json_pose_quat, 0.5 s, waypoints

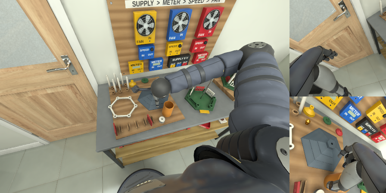R 440 -255 133, -4 -9 -100, 86 -50 1, 47, tips 15 4 125, 15 90 125, 6 43 74, -10 40 66, -21 39 60. L 421 340 312, 0 0 -100, -100 0 0, 96, tips 15 12 123, 21 -106 124, 4 -106 125, -13 -107 122, -28 -104 102. Base. Camera 121 -32 602, 59 -27 -76, -41 -91 0
{"right": {"position": [0.440, -0.255, 0.133], "rotation": [0.028, 0.866, 0.498, -0.040], "gripper": 0.047, "thumb": [0.015, 0.004, 0.125], "index": [0.015, 0.090, 0.125], "middle": [0.006, 0.043, 0.074], "ring": [-0.010, 0.040, 0.066], "little": [-0.021, 0.039, 0.060]}, "left": {"position": [0.421, 0.340, 0.312], "rotation": [0.000, 0.707, -0.707, 0.000], "gripper": 0.096, "thumb": [0.015, 0.012, 0.123], "index": [0.021, -0.106, 0.124], "middle": [0.004, -0.106, 0.125], "ring": [-0.013, -0.107, 0.122], "little": [-0.028, -0.104, 0.102]}, "base": [0.000, 0.000, 0.000]}

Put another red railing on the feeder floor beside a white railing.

{"right": {"position": [0.422, -0.066, 0.109], "rotation": [-0.034, 0.778, 0.625, 0.046], "ring": [-0.010, 0.040, 0.065], "little": [-0.021, 0.039, 0.059]}}
